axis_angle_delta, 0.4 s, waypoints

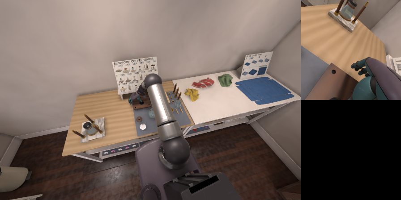R 640 78 65, 0 0 -100, 9 100 0, 96, tips 15 -12 123, 21 104 125, 4 106 126, -12 98 124, -28 94 107. Base. Camera 14 130 920, 57 -19 -80, -32 -95 0

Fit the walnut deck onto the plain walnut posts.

position: 0.0 0.0 -0.9; gripper: 8.3; thumb: 0.0 1.0 0.2; index: 0.0 -0.5 0.1; middle: 0.0 -1.0 0.0; ring: 0.0 -0.2 -0.2; little: 0.0 0.4 -0.2
base: 0.0 0.0 0.0
